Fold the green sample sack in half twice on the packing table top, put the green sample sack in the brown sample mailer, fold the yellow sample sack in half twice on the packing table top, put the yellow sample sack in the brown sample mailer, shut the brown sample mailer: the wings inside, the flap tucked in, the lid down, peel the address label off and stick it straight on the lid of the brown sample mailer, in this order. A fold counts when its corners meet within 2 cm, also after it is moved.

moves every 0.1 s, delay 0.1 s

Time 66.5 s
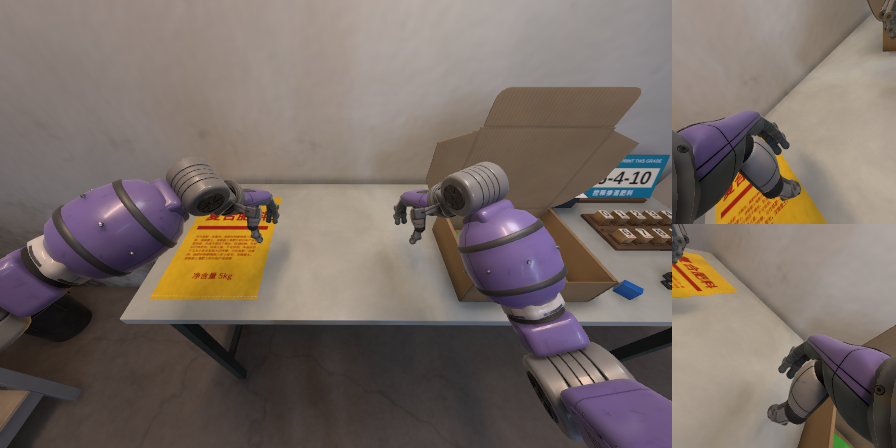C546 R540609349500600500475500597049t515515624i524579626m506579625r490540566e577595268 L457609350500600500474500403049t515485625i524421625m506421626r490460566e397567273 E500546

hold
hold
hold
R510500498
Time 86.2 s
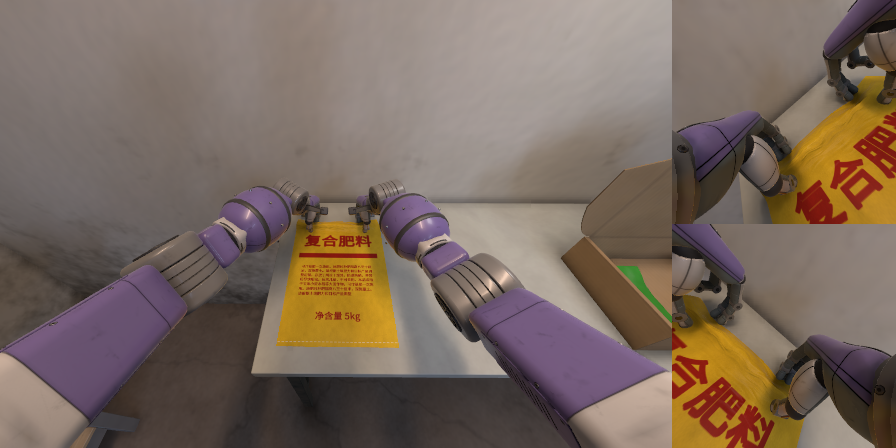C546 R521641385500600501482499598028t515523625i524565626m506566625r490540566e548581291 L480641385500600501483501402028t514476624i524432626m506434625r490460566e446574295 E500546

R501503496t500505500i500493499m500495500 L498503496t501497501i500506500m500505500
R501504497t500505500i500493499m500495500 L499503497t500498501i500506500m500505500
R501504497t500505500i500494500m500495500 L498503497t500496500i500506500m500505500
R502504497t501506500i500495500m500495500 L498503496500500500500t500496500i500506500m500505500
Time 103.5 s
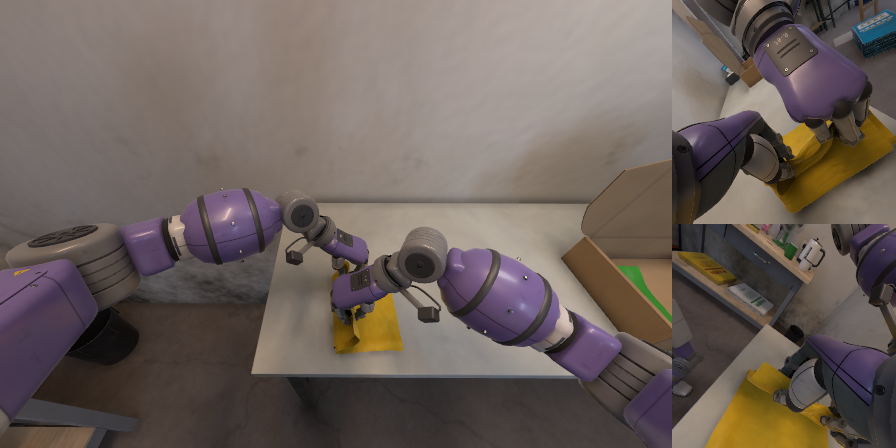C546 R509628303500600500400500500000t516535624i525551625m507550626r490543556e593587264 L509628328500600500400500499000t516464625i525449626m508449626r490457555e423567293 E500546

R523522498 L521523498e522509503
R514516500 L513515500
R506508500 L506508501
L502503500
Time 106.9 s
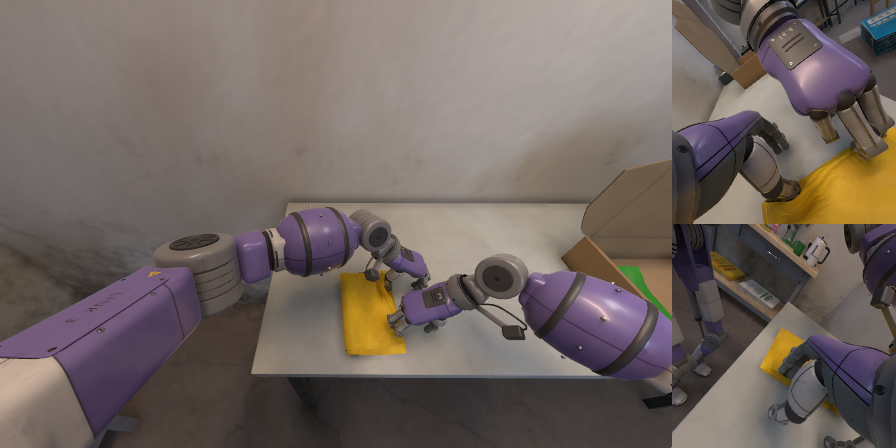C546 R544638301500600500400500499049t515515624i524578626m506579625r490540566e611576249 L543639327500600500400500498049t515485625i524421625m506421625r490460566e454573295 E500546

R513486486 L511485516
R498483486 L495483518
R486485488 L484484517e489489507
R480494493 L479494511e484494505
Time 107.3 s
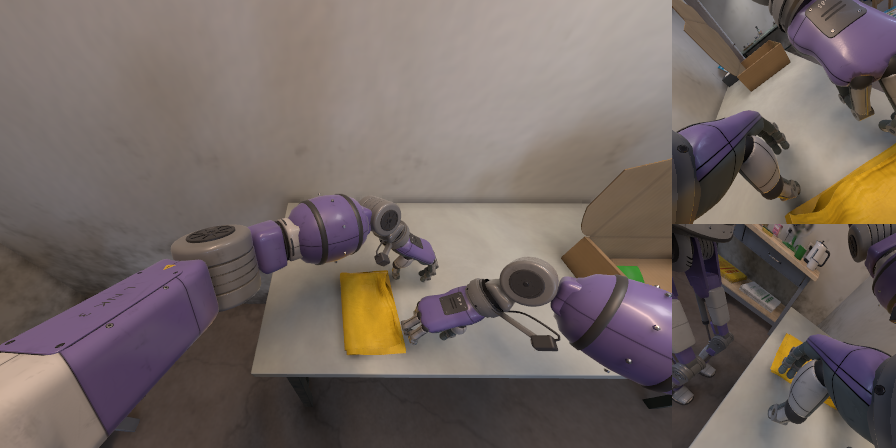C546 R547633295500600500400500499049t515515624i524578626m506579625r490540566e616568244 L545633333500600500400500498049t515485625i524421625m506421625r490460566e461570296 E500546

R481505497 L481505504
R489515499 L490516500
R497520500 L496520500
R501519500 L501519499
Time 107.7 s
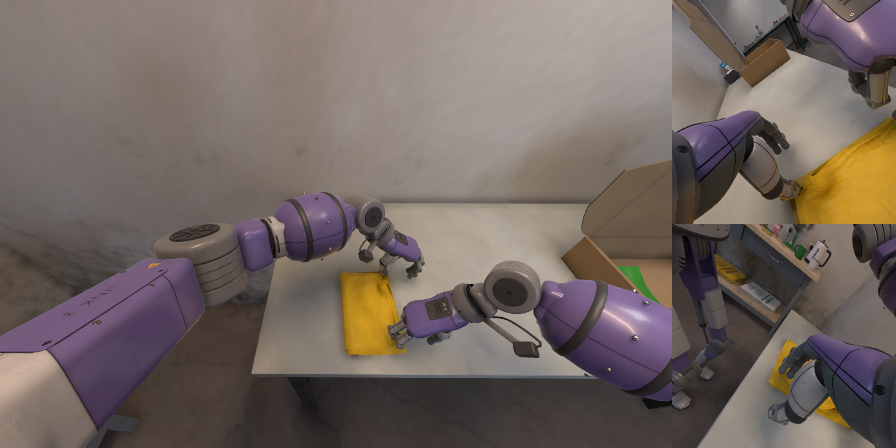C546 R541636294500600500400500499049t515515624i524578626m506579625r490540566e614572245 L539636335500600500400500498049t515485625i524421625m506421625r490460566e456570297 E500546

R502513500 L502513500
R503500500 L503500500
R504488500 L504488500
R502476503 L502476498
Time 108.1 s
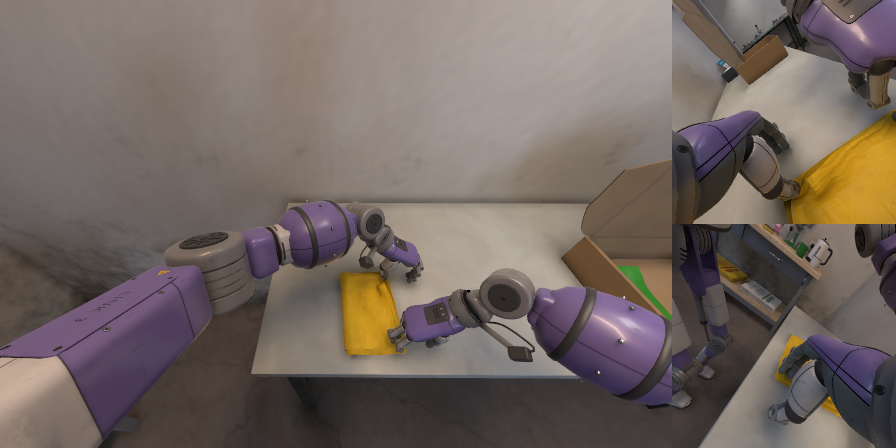C546 R542639294500600500400500499049t515515624i524578626m506579625r490540566e613574244 L540639335500600500400500498049t515485625i524421625m506421625r490460566e458573295 E500546

R497471506 L497471494
R486476513e495501517 L486476488e471488507
R478485518 L478485482
R478491518 L478492483
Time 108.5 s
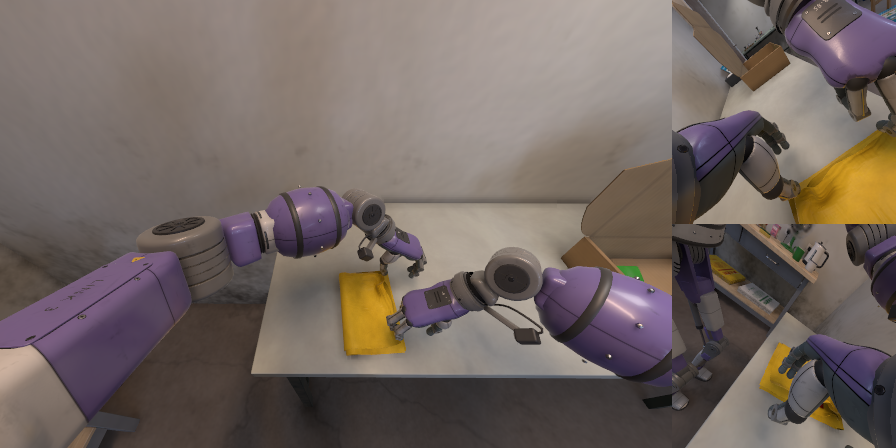C546 R538629298500600500400500499049t515515624i524578626m506579625r490540566e614571248 L536629332500600500400500498049t515485625i524421625m506421625r490460566e451568298 E500546

R483495513 L484496487
R492498507 L492498492
R498500502
hold
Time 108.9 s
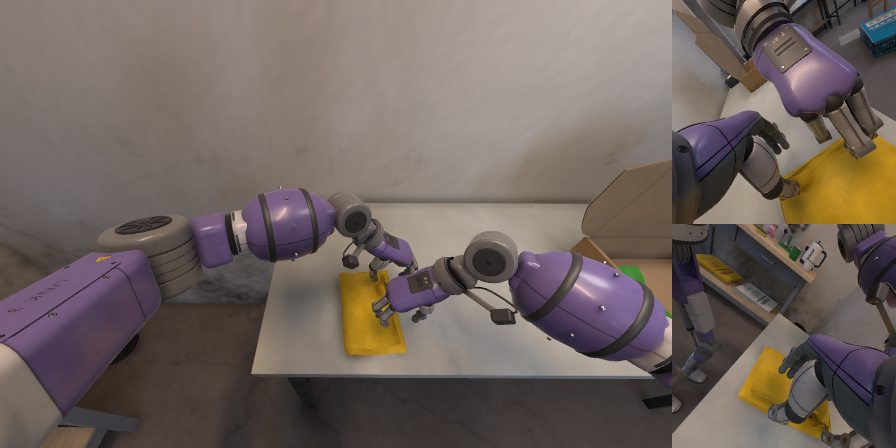C546 R533627302500600500400500499049t515515624i524578626m506579625r490540566e609576254 L531627327500600500400500498049t515485625i524421625m506421625r490460566e441567298 E500546

hold
R503506498
R507513496
R511520494
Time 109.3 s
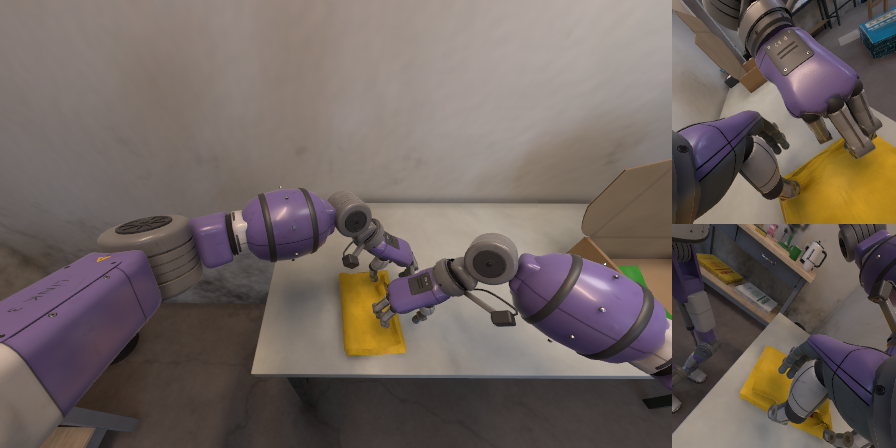C546 R534628302500600500400500499049t515515624i524578626m506579625r490540566e609576254 L531627327500600500400500498049t515485625i524421625m506421625r490460566e441567298 E500546

R511523494
R508523495
R504518498
R501512500
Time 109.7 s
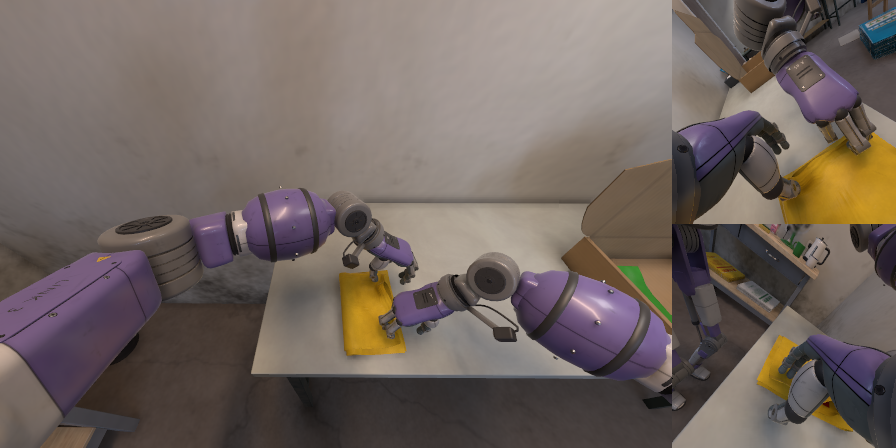C546 R537638300500600500400500499049t515515624i524578626m506579625r490540566e610576250 L531627327500600500400500498049t515485625i524421625m506421625r490460566e441567298 E500546

R501507500
R503503498
R505501496
R506500495
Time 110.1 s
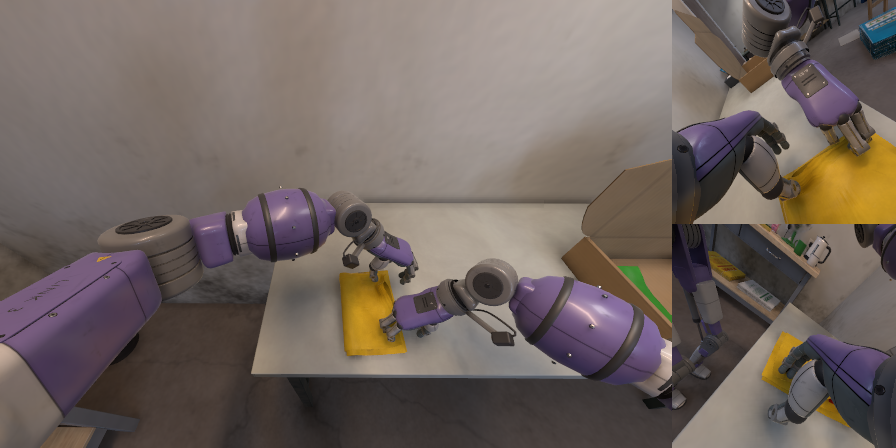C546 R538640299500600500400500499049t515515624i524578626m506579625r490540566e610577249 L531627327500600500400500498049t515485625i524421625m506421625r490460566e441567298 E500546

R505499496
R504498497i500501500m500499500
R502495498
R500489500
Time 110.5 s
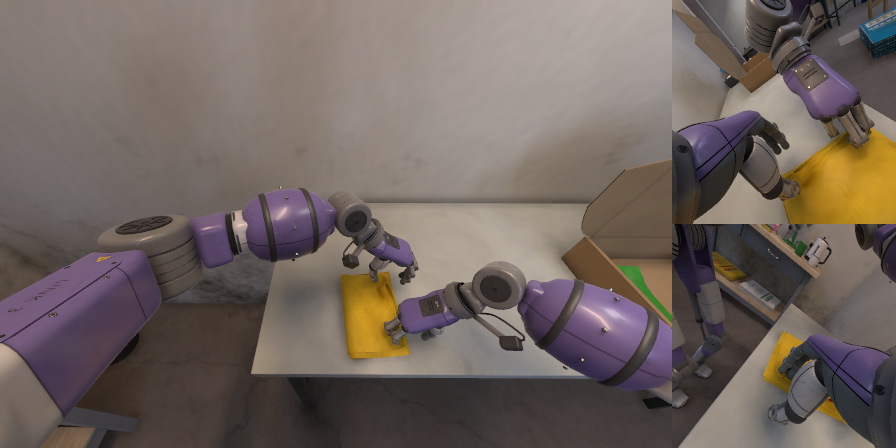C546 R540640298500600500400500499049t515515624i524579626m506579625r490540566e611576247 L531627327500600500400500498049t515485625i524421625m506421625r490460566e441567298 E500546

R497483503
R489478507
R483476511
R482480511
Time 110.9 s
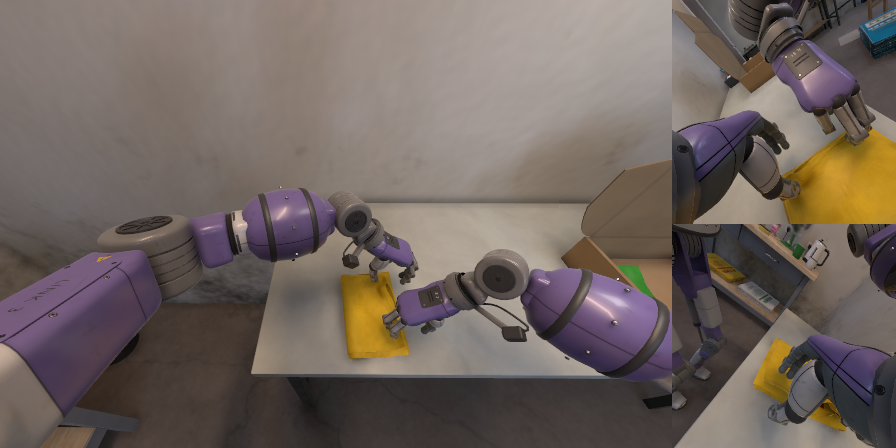C546 R537632300500600500400500499049t515515624i524579626m506578625r490540566e612574249 L531627327500600500400500498049t515485625i524421625m506421625r490460566e441567298 E500546

R487487508
R493493504
hold
R500500500
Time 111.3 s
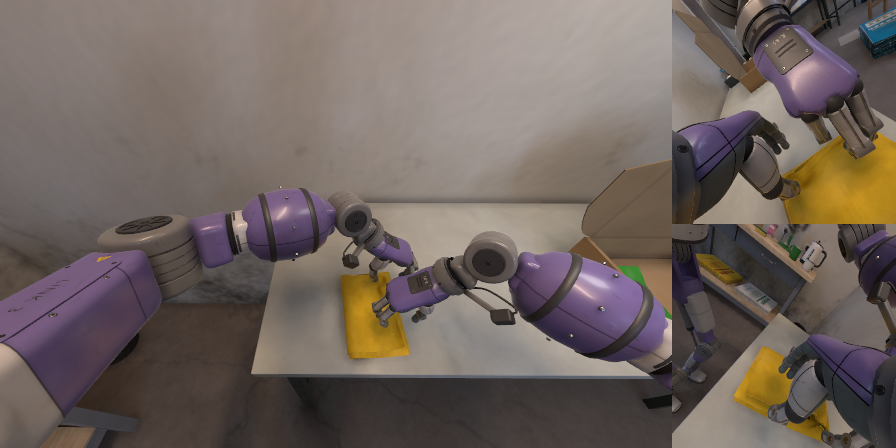C546 R533627302500600500400500499049t515515624i524579626m506578625r490540566e609576254 L531627327500600500400500498049t515485625i524421625m506421625r490460566e441567298 E500546

hold
R500501500
R501507502
R501514503
R502521504
R503524503
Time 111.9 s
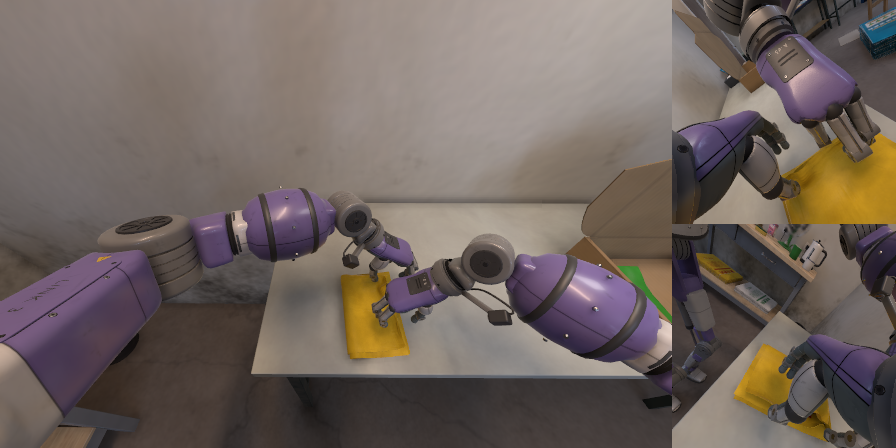C546 R533630303500600500400500499049t515515624i524579626m506578625r490540566e608577254 L531627327500600500400500498049t515485625i524421625m506421625r490460566e441567298 E500546

R504522501
R505516498
R507510495
R508504493
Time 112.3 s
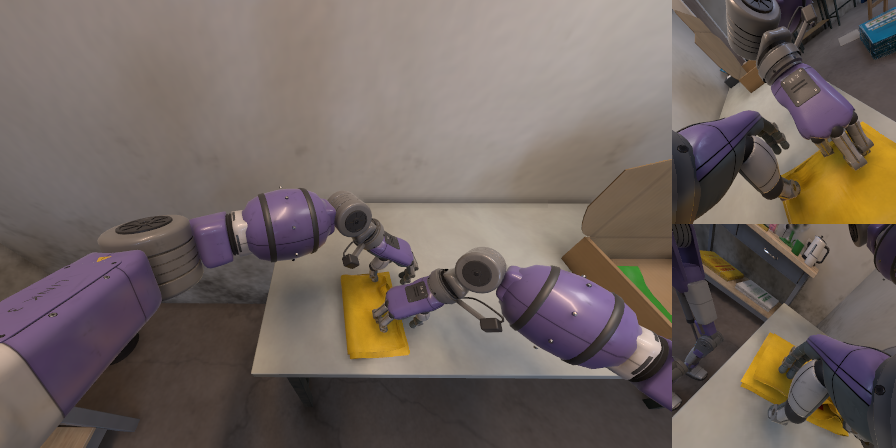C546 R535639304500600500400500499049t515515624i524579626m506578625r490540566e607580253 L531627327500600500400500498049t515485625i524421625m506421625r490460566e441567298 E500546

R509501491
R509500491
R509500492
R509500492
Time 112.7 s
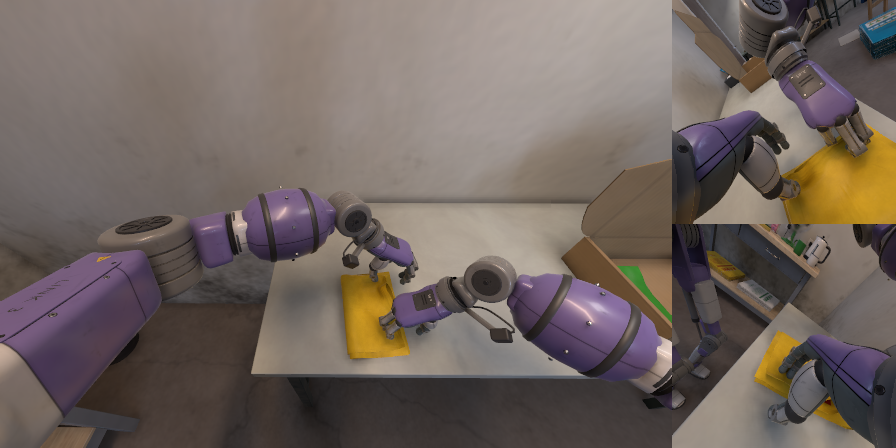C546 R538640300500600500400500499049t515515624i524579626m506578625r490540566e609577249 L531627327500600500400500498049t515485625i524421625m506421625r490460566e441567298 E500546

R508497492
R505494494
R501488498
R495482503
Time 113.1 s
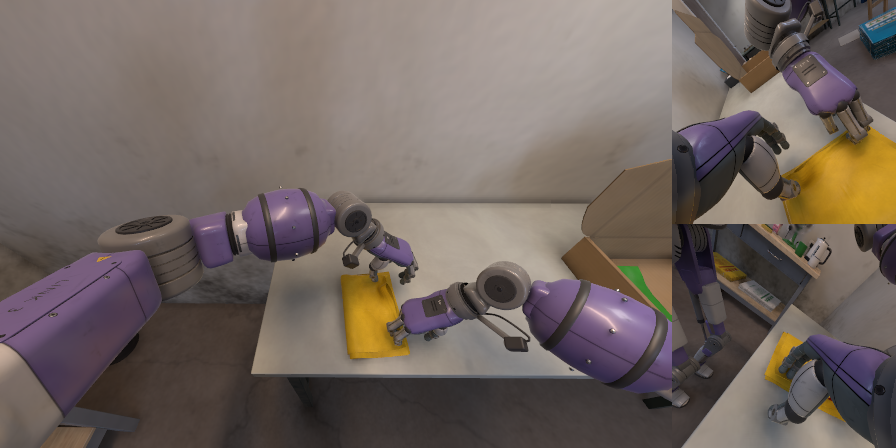C546 R541638297500600500400500499049t515515624i524579626m506578625r490540566e612574246 L531627327500600500400500498049t515485625i524421625m506421625r490460566e441567298 E500546

R487478509
R480478512
R481483512
R486488509
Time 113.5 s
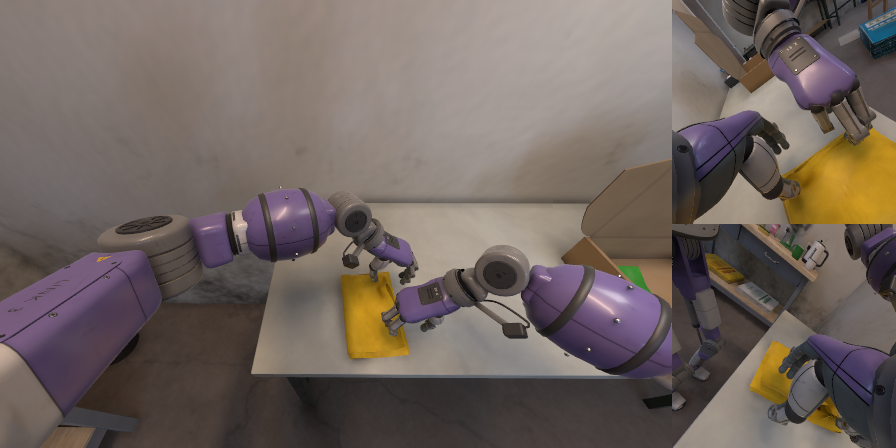C546 R537630300500600500400500499049t515515624i524579626m506578625r490540566e611575251 L531627327500600500400500498049t515485625i524421625m506421625r490460566e441567298 E500546

R493494505
hold
hold
hold
B496499500
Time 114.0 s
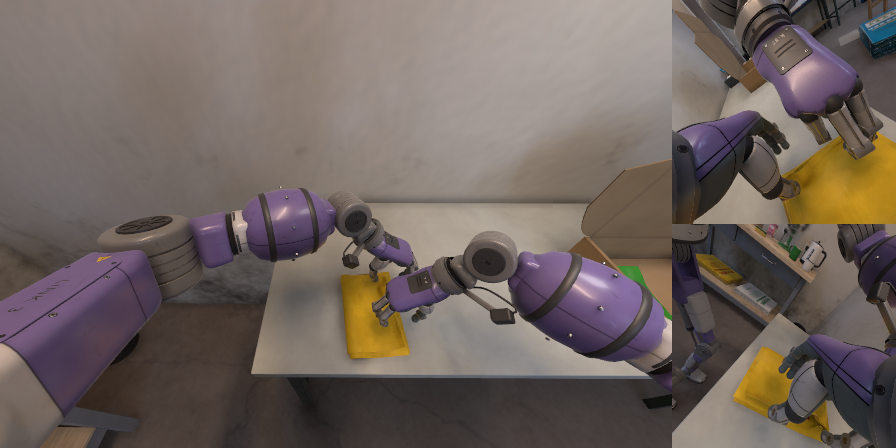C546 R533627303500600500400500499049t515515624i524579626m506578625r490540566e608576254 L531627327500600500400500498049t515485625i524421625m506421625r490460566e441567298 E500546

B484496500
R500500498 B468493500
B455490500
B449488500
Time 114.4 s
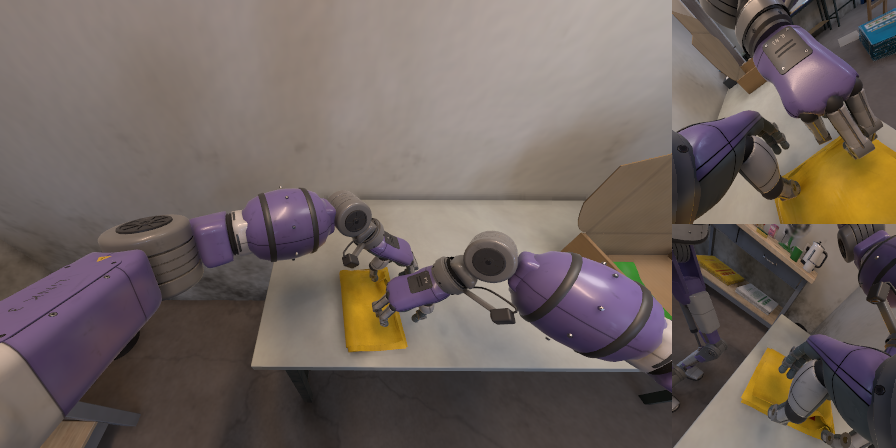C546 R533627302500600500400500499049t515515624i524579626m506578625r490540566e609576252 L531627326500600499400500498049t515485625i524421625m506421625r490460566e441567296 E500546

B452488500
L500501502 B462491500
B477495500
hold
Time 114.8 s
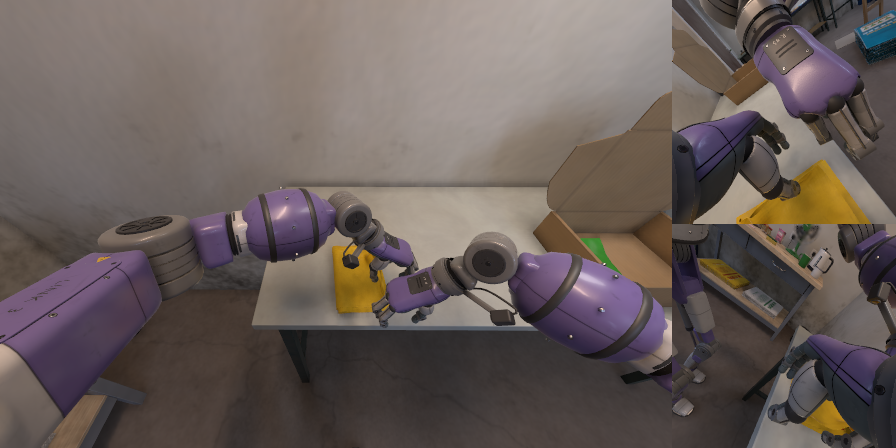C546 R533627303500600500400500499049t515515624i524579626m506578625r490540566e608576255 L531627327500600500400500498049t515485625i524421625m506421625r490460566e440567299 E500546

hold
hold
hold
hold
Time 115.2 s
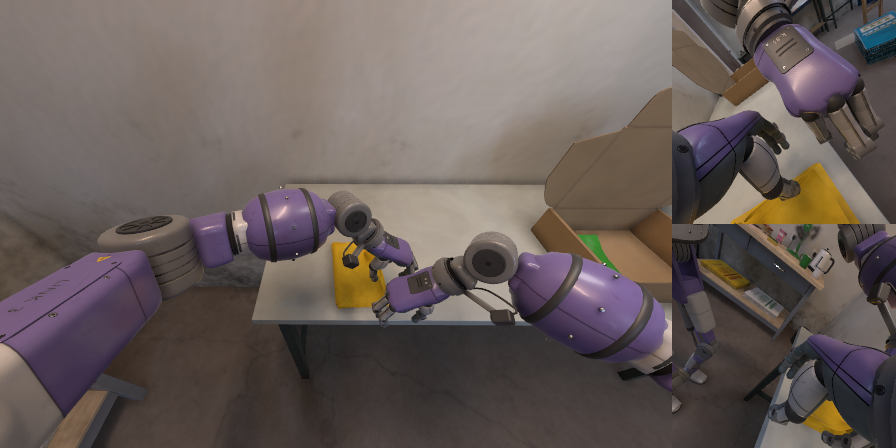C546 R533627302500600500400500499049t515515624i524579626m506578625r490540566e609576253 L531627327500600500400500498049t515485625i524421625m506421625r490460566e441567297 E500546

hold
hold
R500500501
hold
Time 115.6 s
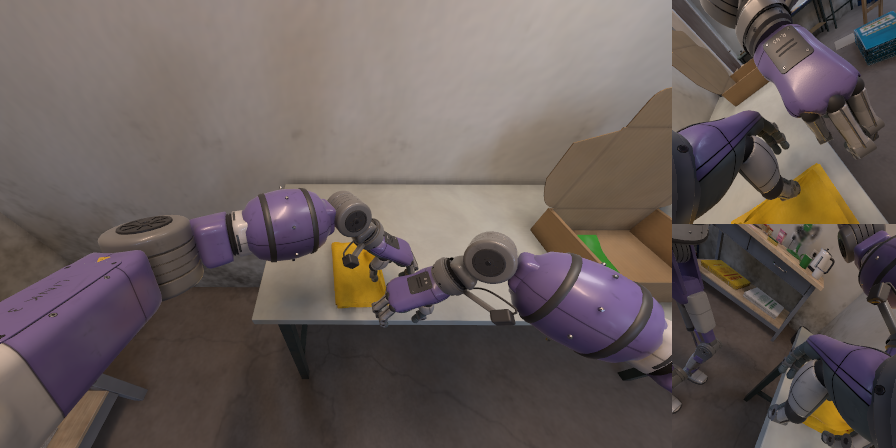C546 R533627302500600500400500499049t515515624i524579626m506578625r490540566e609576254 L531627327500600500400500498049t515485625i524421625m506421625r490460566e441567298 E500546

hold
Re502496502
Re506487506
Re508480510
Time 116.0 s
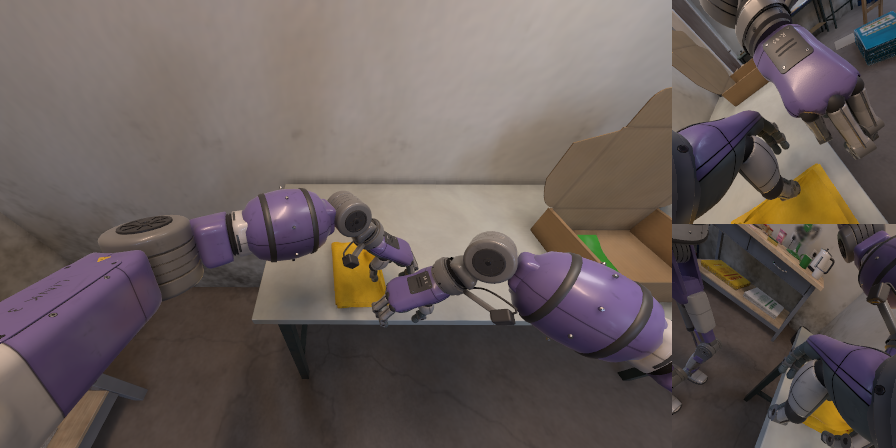C546 R533627302500600500400500499049t515515624i524579626m506578625r490540566e609576254 L531627327500600500400500498049t515485625i524421625m506421625r490460566e441567298 E500546

Re508479511
Re506480511
Re505480510
Re504481510
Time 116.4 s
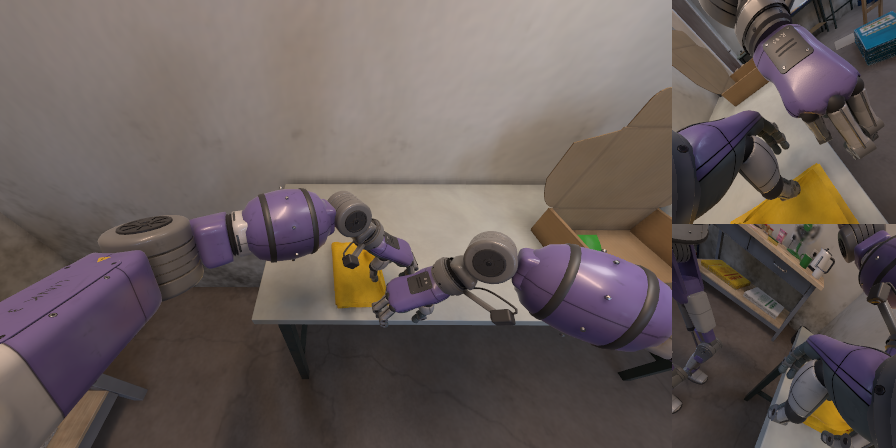C546 R533627302500600500400500499049t515515624i524579626m506578625r490540566e612567258 L531627327500600500400500498049t515485625i524421625m506421625r490460566e441567298 E500546

Re503482510
Rt500499500m500501500e502483510
R498500504t500494500i500506500m500507500 L498500504500499500500
R495503510t500488500i500512500m500512500e495498511 L494503509500497500500
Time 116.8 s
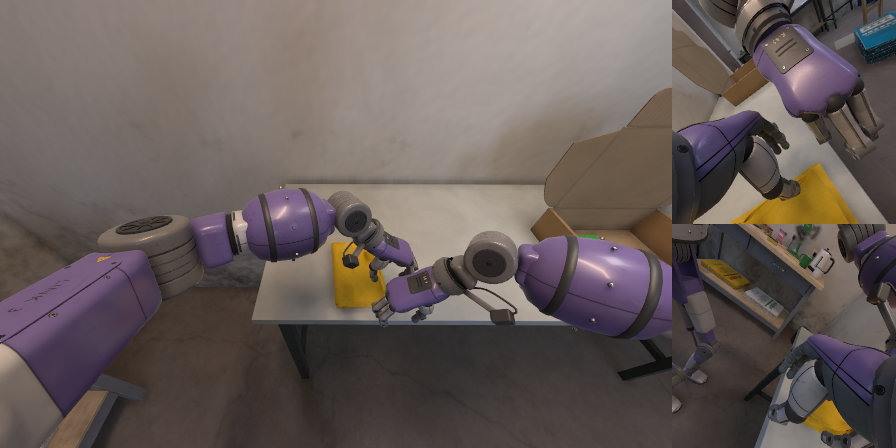C546 R533627302500600500400500499049t515515624i524579626m506579625r490540566e613559263 L531627327500600500400500498049t515485625i524421625m506421625r490460566e441567298 E500546

R490505518500501500500t500488500i500512500m500512500 L489505517500493500500
R486506526500502500500 L484506524500490500500
R483507531500502500500 L482508529500489500500
R483508532 L481508530500489500500
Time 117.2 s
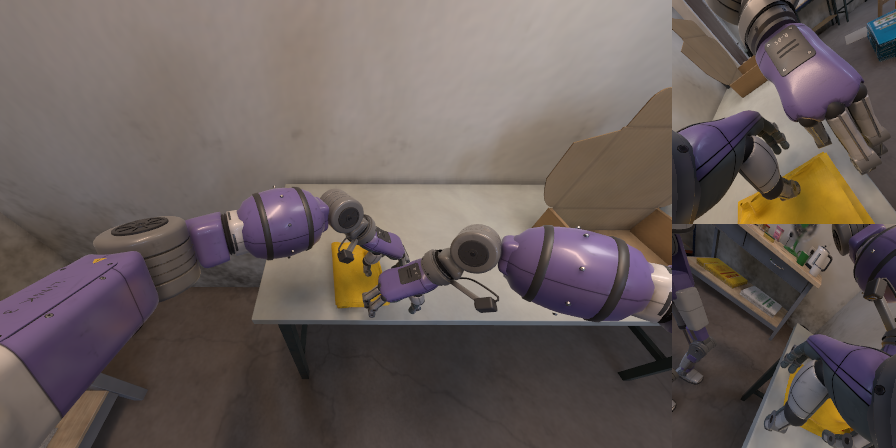C546 R529629309500600500400500500074t514503625i524592626m506591625r490540566e609561269 L526629333500600500401500489049t515485625i524421625m506421625r490460566e439568297 E500546

R483508532500502500500 L482508529500489500500
R483508532 L481508530501489500500
R483508531501502500500 L482509529501489500500
R484509529501502500500 L483509527500490500500
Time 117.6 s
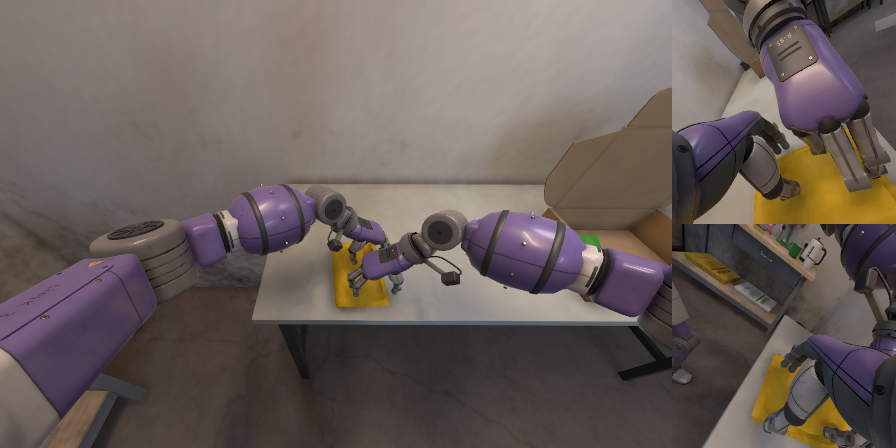C546 R522632323500600499400500502076t514501624i524592626m506592625r490540566e599566278 L518632346500600500404500473049t515485625i524421625m506421625r490460566e439568297 E500546

R489512521 L488512519500493500500
R494515512 L493515512501495500500
R498516503e493504503 L497516504
R499513498e498502500 L500512498
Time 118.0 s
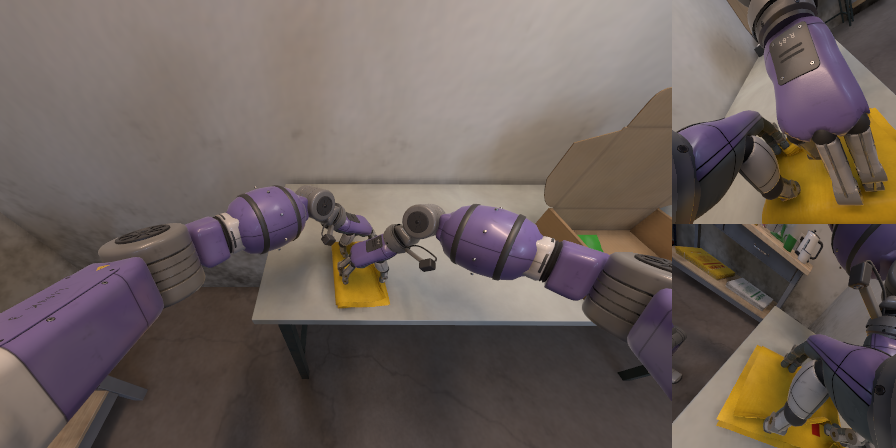C546 R517637332500600500400500504076t514501624i524592626m506592625r490540566e590569284 L513637355500600500407500462049t515485625i524421625m506421625r490460566e441570296 E500546

R500507490 L500507490e494500499
R500503481 L500504481
R501502474 L499502474
R501501470 L500502470m500500501
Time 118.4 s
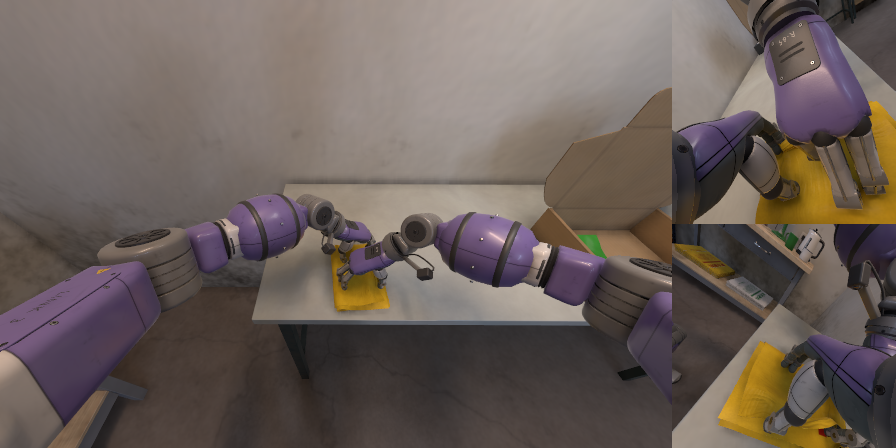C546 R516640329500600500400500504076t514501624i523592626m506592625r490540566e591570282 L513640351500600501408500462049t514485625i524421625m506421625r490460566e438571295 E500546

R501500469 L500501469
R500498471m501500500 L500501471t502500500
R500492477500501500500i500500499 L500502477
R500485487 L500502487
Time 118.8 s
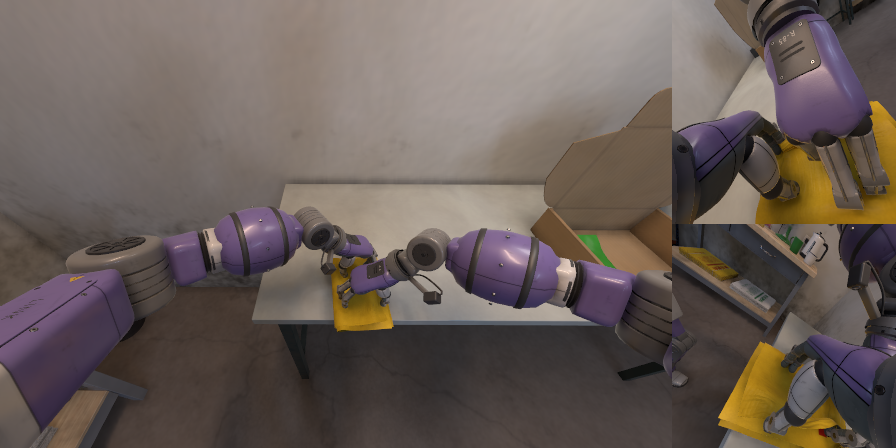C546 R516640317500600500400500504076t514501624i523592626m506592625r490540566e598569277 L513640339500600501408501462049t514485624i524421625m506421625r490460566e430572293 E500546

R501483493501504501500 L499502493t502501500
R501486496502509503500
R501490496504513505500i500500501
R500494495505515506500
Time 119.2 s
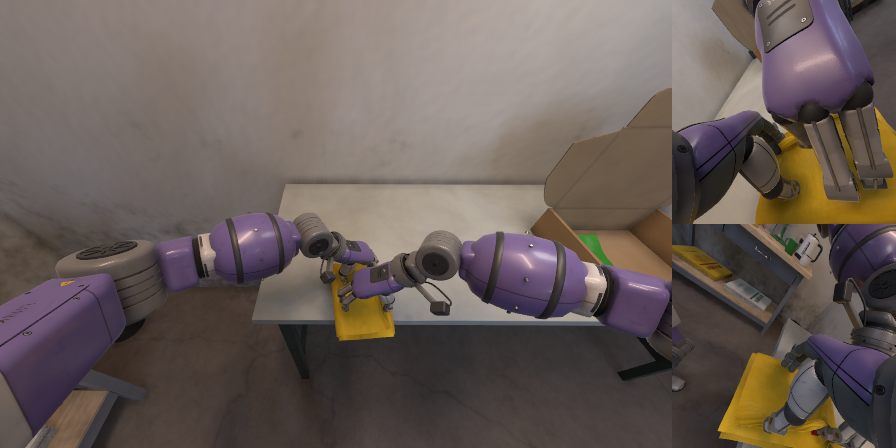C546 R517634313498600503401498511076t514501624i523592625m507592625r490540566e602567274 L513640336501600501408501462049t515485624i524421625m506421626r490460566e428573291 E500546

R500496494506517506500
R500497495506518506500
R500497495506517507500
R501497494506517507500
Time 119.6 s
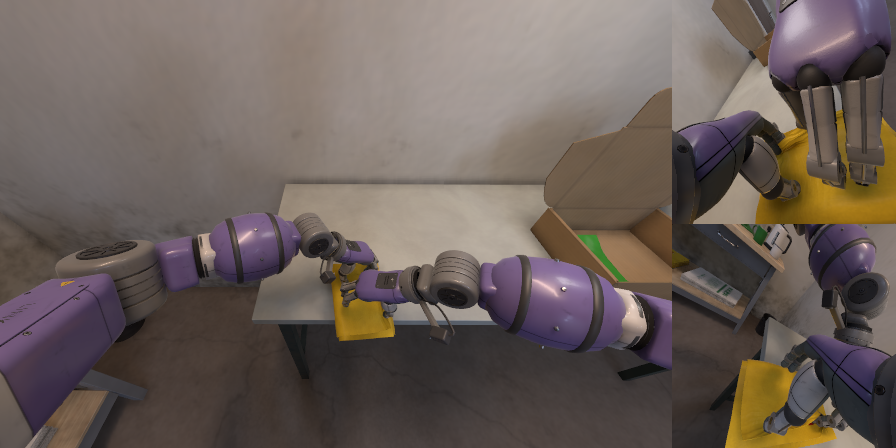C546 R516632311491599512407488534076t514501624i523592626m507592625r490540566e607569265 L513640336501600501408501462049t515485624i524421625m506421626r490460566e428573292 E500546

R500496494506517506500
R500497495506518506500
R500497495507518506500 Lm500499500
R500497495507517506500 Lt500501500
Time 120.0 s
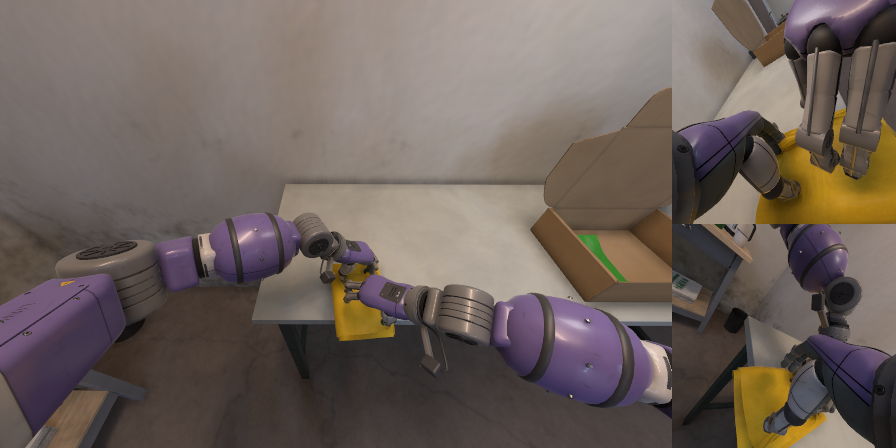C546 R516630309486596523420475555076t514501624i523592626m507592625r490540566e609577253 L513640336501600501408501462049t515485624i524421625m506421626r490460566e428573292 E500546

R500497495507517506500
R500498495506518506500
R499500494506518506500e484523466
R499502493506517506500e481523464
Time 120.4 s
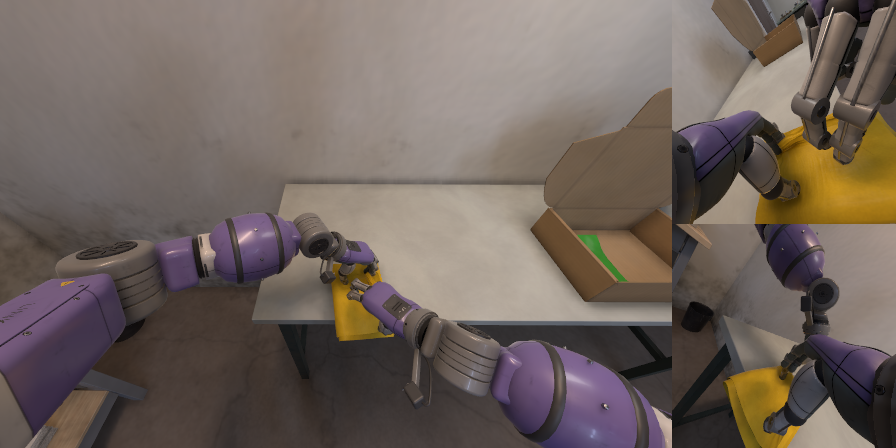C546 R516629307485592535439463570076t514501624i523592626m507592625r490540566e605587238 L513640336501600500408501462049t515485624i524421625m506421625r490460566e428573292 E500546

R499503492507517506500e476523460
R500504492507517505500
R500504492506517505500
R500504492506517505500 Lt501502500m501500500
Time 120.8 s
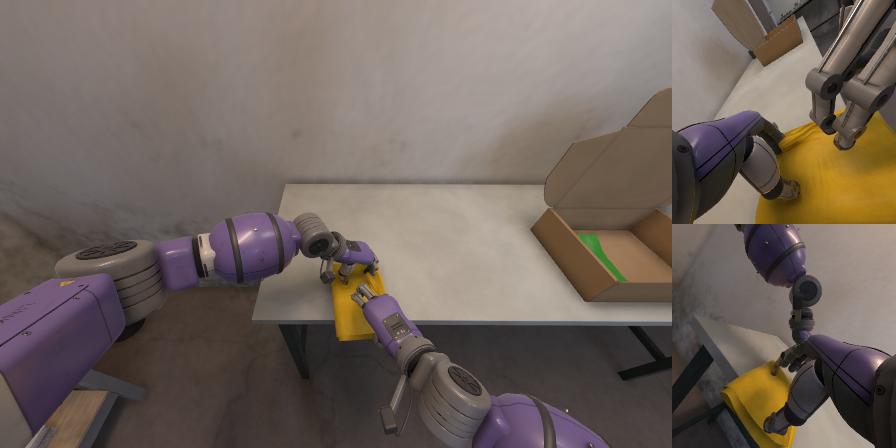C546 R516630304487587547462452579076t514501624i523592626m507592625r490540566e596596222 L513640336500600500408501462049t515485624i524421625m506421625r490460566e428573292 E500546

R499506492507517506500
R499509493508516506500
R500519496510512504500e467506471
R500531498513507503500e476505485
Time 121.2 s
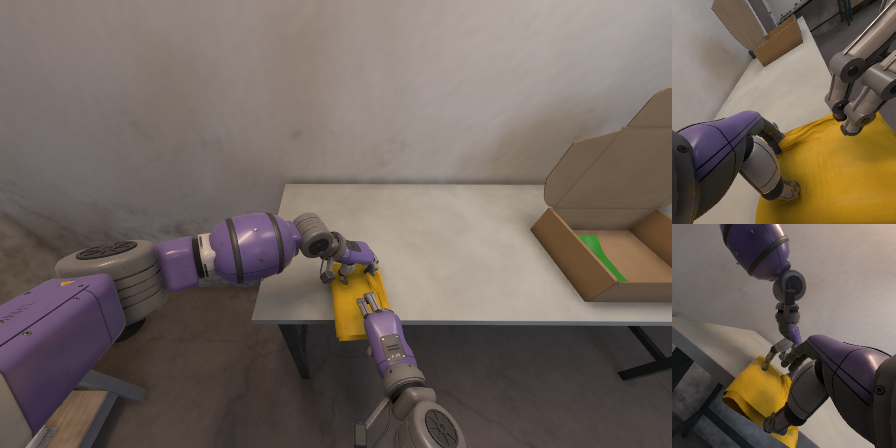C546 R516632301492582557487442580076t514501624i523592626m507592625r490540566e581601204 L513640336500600500408501462049t515486624i524421625m507421625r490460566e428573292 E500546

R499536502514503502500e486506502
R498533507513500501500e493509516 L500501500m499500500
R498521516509499501500e495509522
R498511522 Lt500500501
